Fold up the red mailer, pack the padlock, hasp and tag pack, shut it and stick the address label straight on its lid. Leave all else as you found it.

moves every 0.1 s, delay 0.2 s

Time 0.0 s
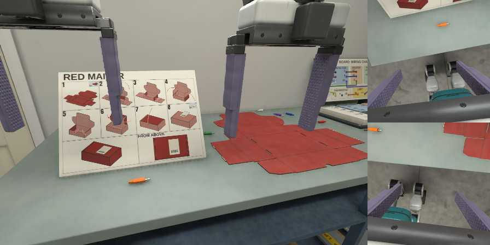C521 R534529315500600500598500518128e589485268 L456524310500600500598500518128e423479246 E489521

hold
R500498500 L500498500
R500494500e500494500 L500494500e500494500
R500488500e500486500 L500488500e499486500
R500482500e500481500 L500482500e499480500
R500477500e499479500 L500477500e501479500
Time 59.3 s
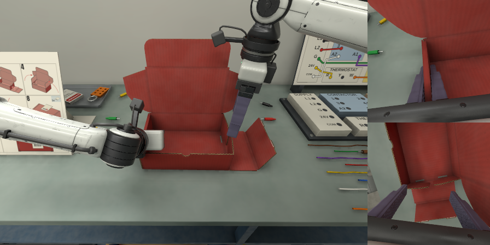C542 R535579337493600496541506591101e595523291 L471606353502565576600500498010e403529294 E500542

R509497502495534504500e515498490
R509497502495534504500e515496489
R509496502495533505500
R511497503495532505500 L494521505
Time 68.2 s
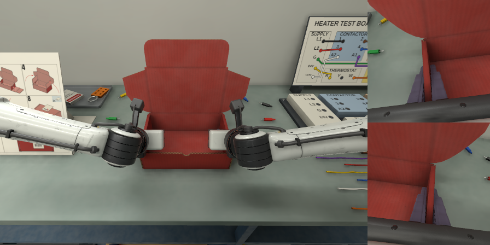C542 R532605354501563578600501498011e601538290 L471606354501565576600499499010e403530295 E500542

R500502505501500500500
hold
R500502502
hold
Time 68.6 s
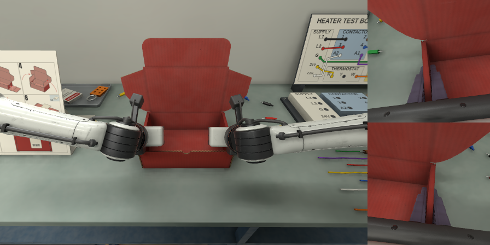C542 R532605353501566575600501498011e601536288 L471605353501567574600499500010e403528293 E500542

R500503501502500500520 L500504500501500500520
R500503501
L500504500
hold
hold
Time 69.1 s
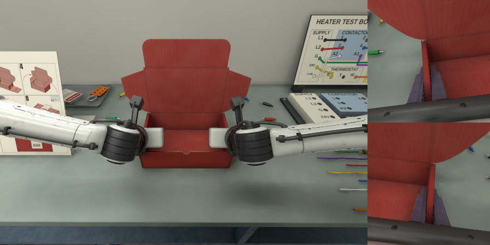C542 R532605353501565576600501498010e601537288 L471606353501566575600499499010e403529293 E500542

hold
R501503500 L500503500
R501491499501500499500 L499490499501500501500
R502475497e503484498 L499472497e496482495
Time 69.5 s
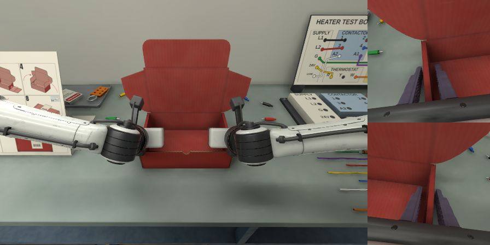C542 R532605353500565576600501498030e601537288 L471606353501566575600499499030e403529293 E500542

R502465492498500499500e505475495 L499459491498500501500e494471491
R502466485492500499500e505474493 L499457482491500501500e491466487
R501467481489500499500e505475493 L499460476488500500500e491469485
R499467481489500500500e503475493 L498460474489500500500e491472484
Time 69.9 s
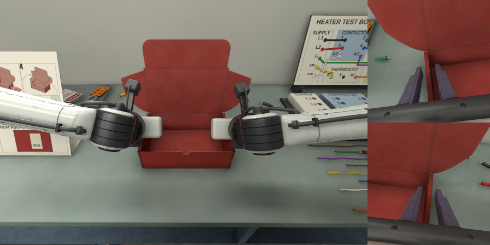C542 R532594350501567574600500499030e603531287 L471593350501569573600500499030e401522291 E500542

R500465485492500500500e502477493 L494462472492500500500e488477481
R500463490494500500500e501479493 L491464470e485481479
R500462495e500481494 L488464469e485484478
R500462498e499482494 L488465469e485484478
